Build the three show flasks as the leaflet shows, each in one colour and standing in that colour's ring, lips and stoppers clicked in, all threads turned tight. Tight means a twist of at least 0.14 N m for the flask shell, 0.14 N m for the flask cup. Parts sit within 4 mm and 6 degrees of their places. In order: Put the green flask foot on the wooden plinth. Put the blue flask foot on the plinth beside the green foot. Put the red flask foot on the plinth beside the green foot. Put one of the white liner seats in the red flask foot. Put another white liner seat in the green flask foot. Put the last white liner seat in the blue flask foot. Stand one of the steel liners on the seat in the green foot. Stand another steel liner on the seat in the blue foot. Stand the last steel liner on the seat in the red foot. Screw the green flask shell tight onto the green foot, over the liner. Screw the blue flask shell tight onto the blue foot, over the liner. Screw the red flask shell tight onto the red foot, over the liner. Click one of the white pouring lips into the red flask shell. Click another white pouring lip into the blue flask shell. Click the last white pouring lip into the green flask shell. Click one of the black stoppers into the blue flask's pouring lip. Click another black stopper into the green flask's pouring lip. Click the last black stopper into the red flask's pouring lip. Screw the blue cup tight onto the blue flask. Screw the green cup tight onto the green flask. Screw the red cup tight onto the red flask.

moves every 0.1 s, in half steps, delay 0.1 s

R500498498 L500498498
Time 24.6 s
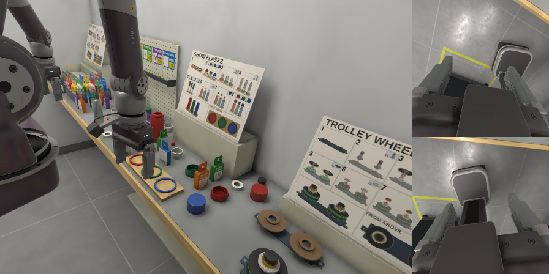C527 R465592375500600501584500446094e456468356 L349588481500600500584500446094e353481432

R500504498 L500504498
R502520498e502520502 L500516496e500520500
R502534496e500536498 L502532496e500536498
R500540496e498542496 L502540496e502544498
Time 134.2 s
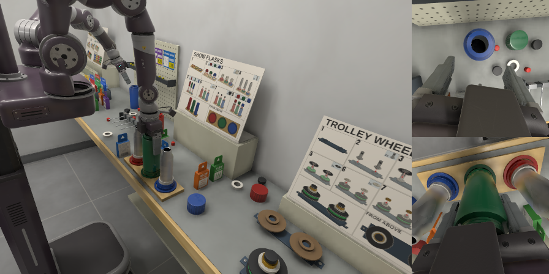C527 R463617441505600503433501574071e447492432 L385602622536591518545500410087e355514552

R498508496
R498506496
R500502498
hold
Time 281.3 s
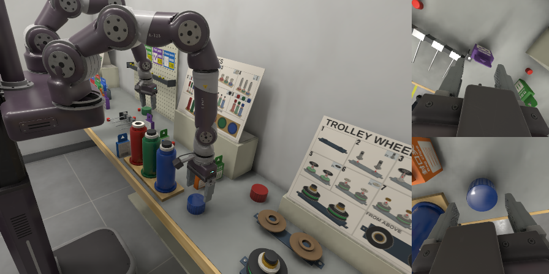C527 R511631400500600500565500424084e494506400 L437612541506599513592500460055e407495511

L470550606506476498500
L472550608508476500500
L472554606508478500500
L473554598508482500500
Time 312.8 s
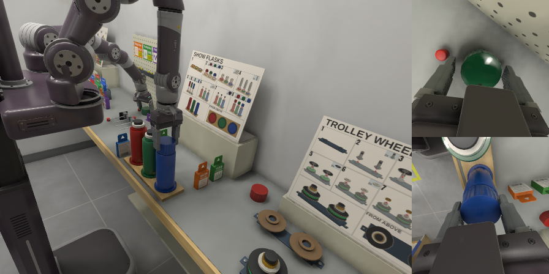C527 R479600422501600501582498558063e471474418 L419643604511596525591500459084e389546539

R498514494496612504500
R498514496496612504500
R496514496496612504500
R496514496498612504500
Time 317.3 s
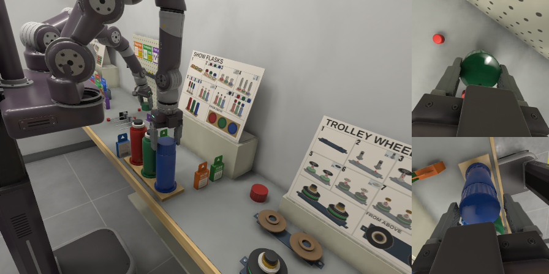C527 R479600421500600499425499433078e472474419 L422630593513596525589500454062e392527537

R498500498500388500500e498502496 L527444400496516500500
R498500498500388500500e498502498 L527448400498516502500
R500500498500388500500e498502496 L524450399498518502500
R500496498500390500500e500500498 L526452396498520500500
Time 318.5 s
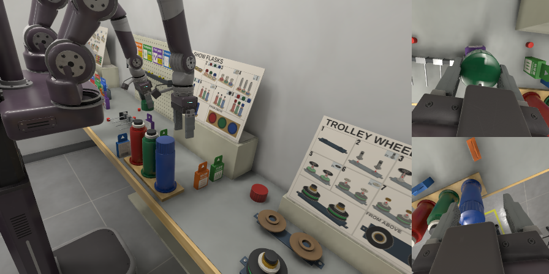C527 R497585428508599492553489416078e463467418 L439605529522596517558501419062e400489502

R565492520515464515500e521536479 L532496382498534500500e515492437
Re500534466 L532498382500534500500
Re483534455 L522508399500528498500
Re481532455 L514514425500520498500
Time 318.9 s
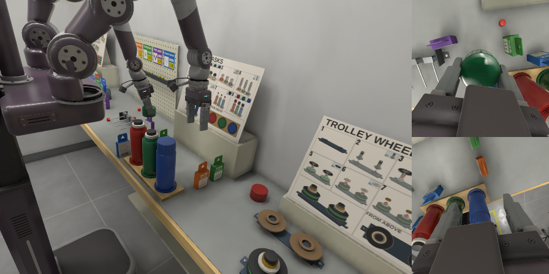C527 R504584434506599491555489417078e468467423 L446605507525596511538501408062e403487490

Re484532457 L508516456
Re486534457 L505508480500504500500
Re484532457
Re484532457
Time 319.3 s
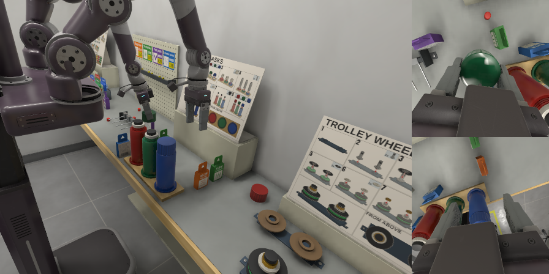C527 R504584434506599491555489417078e468467423 L448607499526596509532500405062e404489485

Re483532455
Re484532457 Le506498504
Re484532457 Le510496503
Re484532457 Le510496505
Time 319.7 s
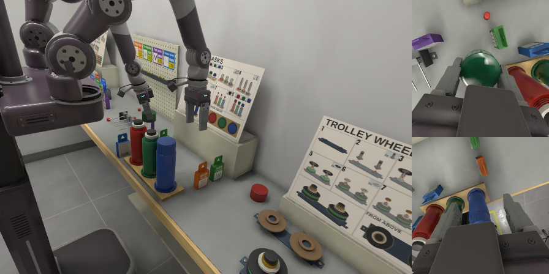C527 R504584433506599492555489417078e468467423 L447607499526596509532500405062e403489485

Re484532457 Le510496503
Re508514466
Re508514466 Le508496504
R498498498500500500500
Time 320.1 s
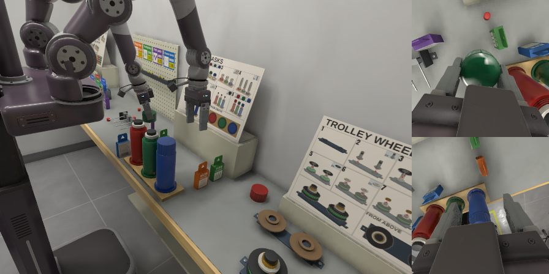C527 R504584433506599492555489417078e468467423 L448607499526596509532500405062e403489485

R500498496500500498500
R504496492498496496500
R509494483498494492500
R515494477495492490500
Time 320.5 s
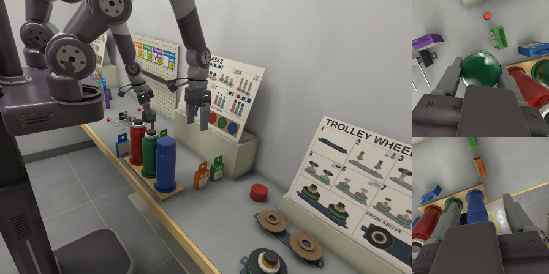C527 R505584432508599491556488418078e468467422 L448607499526596509532500405062e403489485

R519492475495490488500
R521490473495488484500
R525490475497484482500
R525488481501482482500
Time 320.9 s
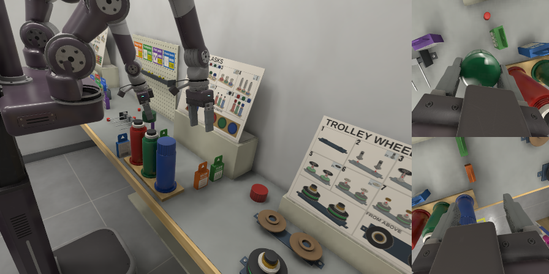C527 R509582427519598489561480423078e467466420 L448607499526596509532500405062e403489485

R525488489503482482500
R524486503507484482500
R523488519513486485500 L498498500
R518488533519488489500
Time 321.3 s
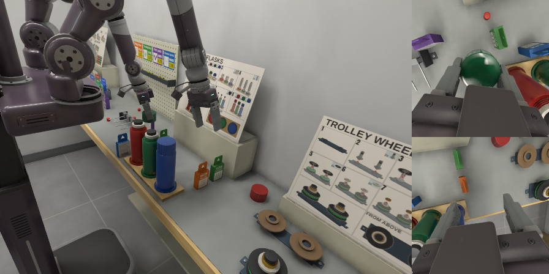C527 R515580426532595496567475430078e466464417 L448607499526596509532500405062e403489485

R511492547526490493500
R501494558528494498500
R491496561529498508500e502506504
R481500555525502517500e502508504
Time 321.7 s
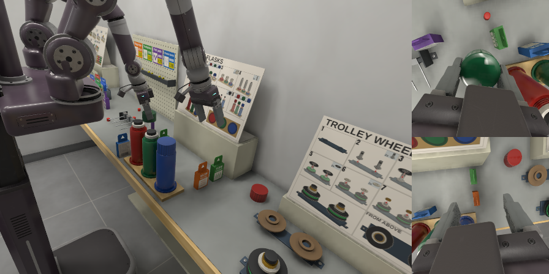C527 R517579436534593515570485430078e465465416 L448607499526596509532500405062e403489485

R472504546517504523500e500512504
R464508530510504528500e500512504
R461508514502506528500
R462510498495508526500
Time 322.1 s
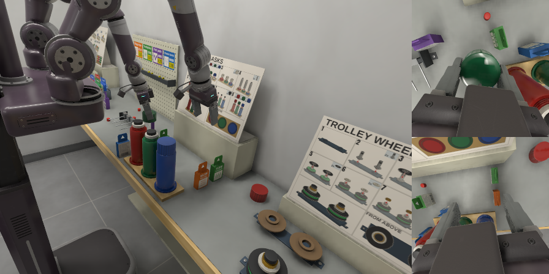C527 R511581444520595524569504428078e466466417 L448607499526596509532500405062e403489485

R465510488489510525500
R471510478485512521500
R476508471483512517500
R482506469483510511500
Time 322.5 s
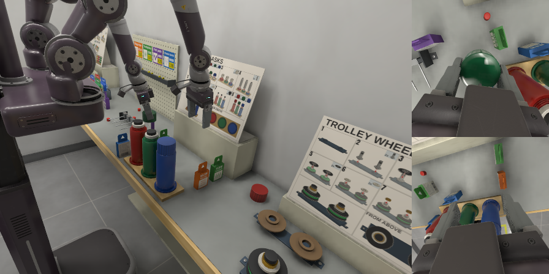C527 R505583441505599515562509422078e468467419 L448607499526596509532500405062e403489485

R488502471482510507500
R493502474482508505500
R497500480486506503500
R497498486490504503500
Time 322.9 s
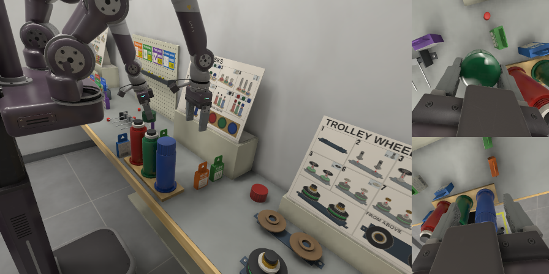C527 R503584435500600503557502418078e469467419 L448607499526596509532500405062e403489485

R498498492
hold
hold
hold
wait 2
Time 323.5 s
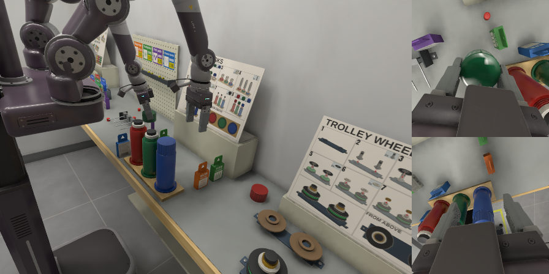C527 R503584434500600500556500417078e469468420 L448607499526596509532500405062e403489485

R498496502
hold
hold
R496498500
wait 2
B500492500
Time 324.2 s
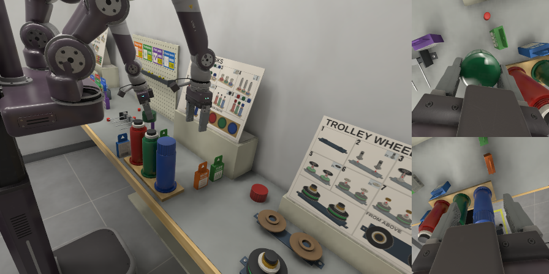C527 R503584434500600500556500417078e469468420 L448607499526596509532500405062e403489485

B500478499
B500463499
B501453499
B501449499
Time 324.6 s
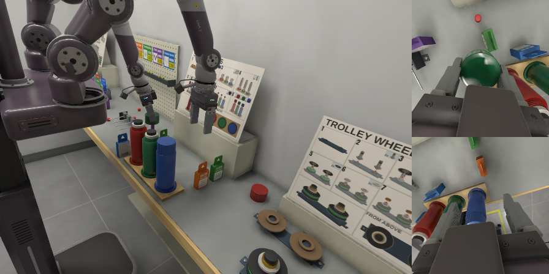C527 R509583427500600500555500417078e474468414 L454607492527596509532500405062e409489479

B500453499
B500463499
B500479499
hold
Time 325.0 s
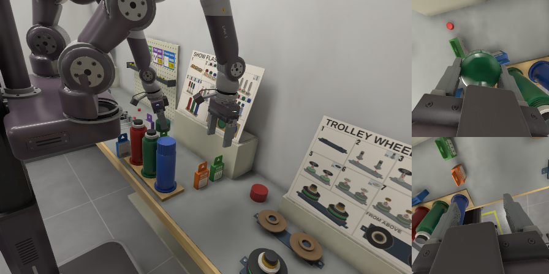C527 R523584411499600501555501417078e487468399 L468607477526596509531501405062e421489464

hold
hold
hold
hold
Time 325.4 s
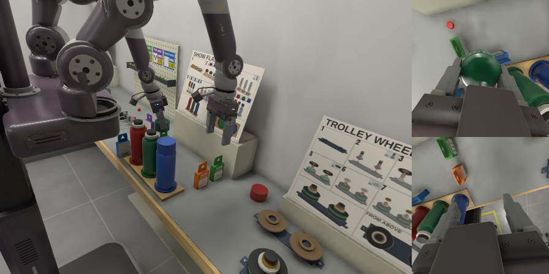C527 R522584413500600500555500417078e488468398 L467607478526596509531500405062e423489463

hold
hold
hold
hold
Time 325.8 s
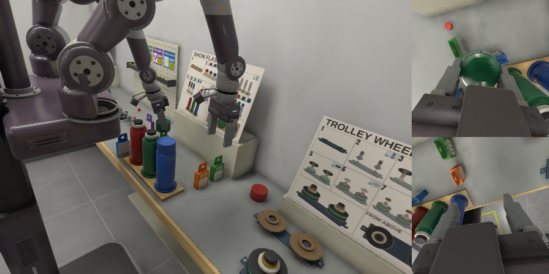C527 R523584412499600500555500417078e488468398 L468607477526596509531500405062e423489463

hold
Re492508496 L497474480500506500500
L494448460500512500500
L489426441500516500500
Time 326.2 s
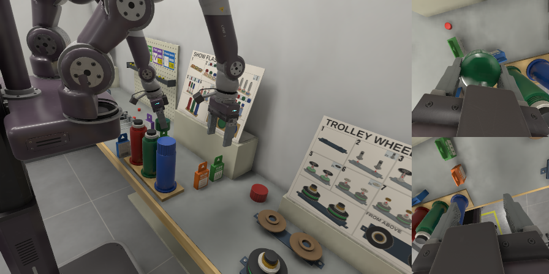C527 R523584412500600500555500417078e488468398 L467604475527596508529500404062e422488462

L488416429500520500500
L488422419498526502500
L489436410498528502500
Re500500498 L487462405498532502500e482466463
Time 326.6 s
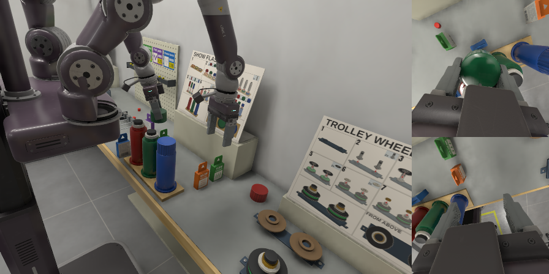C527 R522584412500600500555500417078e487469397 L465588460528596505514501401062e412476454

L487488403498532500500
L488512419498526500500
L489526443498518500500
L492520470498510500500
